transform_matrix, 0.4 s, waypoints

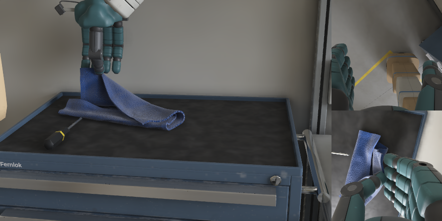R 556 -597 122, 6 2 -100, 78 -63 4, 0, tips 0 -12 179, 43 5 183, 14 5 183, -14 5 183, -43 5 183. L 653 241 98, 0 0 -100, 0 -100 0, 156, tips 0 97 180, 43 -93 183, 14 -93 183, -14 -93 183, -43 -93 183. Camera -586 -41 407, 79 -53 -32, -56 -82 -3
right matrix: 0.625 0.778 0.064 0.556 0.779 -0.627 0.022 -0.597 0.057 0.036 -0.998 0.122; gripper: 0.000; thumb: 0.000 -0.012 0.179; index: 0.043 0.005 0.183; middle: 0.014 0.005 0.183; ring: -0.014 0.005 0.183; little: -0.043 0.005 0.183
left matrix: 1.000 0.000 -0.003 0.653 0.000 -1.000 0.002 0.241 -0.003 -0.002 -1.000 0.098; gripper: 0.156; thumb: 0.000 0.097 0.180; index: 0.043 -0.093 0.183; middle: 0.014 -0.093 0.183; ring: -0.014 -0.093 0.183; little: -0.043 -0.093 0.183

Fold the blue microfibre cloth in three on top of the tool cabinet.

right matrix: 0.757 0.619 0.210 0.554 0.626 -0.779 0.037 -0.599 0.186 0.103 -0.977 0.126; thumb: 0.000 0.016 0.164; index: 0.043 -0.007 0.178; middle: 0.014 -0.007 0.178; ring: -0.014 -0.007 0.178; little: -0.043 -0.007 0.178
left matrix: 1.000 0.000 -0.001 0.653 0.000 -1.000 0.001 0.241 -0.001 -0.001 -1.000 0.097
